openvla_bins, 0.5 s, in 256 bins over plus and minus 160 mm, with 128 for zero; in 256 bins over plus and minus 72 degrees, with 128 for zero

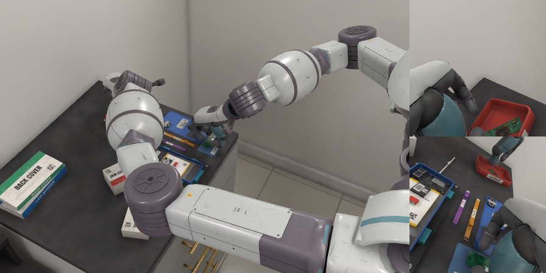R 11 18 1357, 0 69 73, -83 -41 39, 15, tips 24 34 133, 26 83 135, 9 55 93. L -291 -114 1431, -16 52 84, 61 72 -33, 11, tips 24 -36 133, 26 -80 136, 8 -54 93. Base. Camera 1911, 0 -68 -73

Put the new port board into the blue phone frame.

128 130 130 128 128 128 32 128 128 128 128 128 128 128 128 128 156 161 62 129 149 147 23 128 128 128 128 128 128 128 128 128 128 128 128
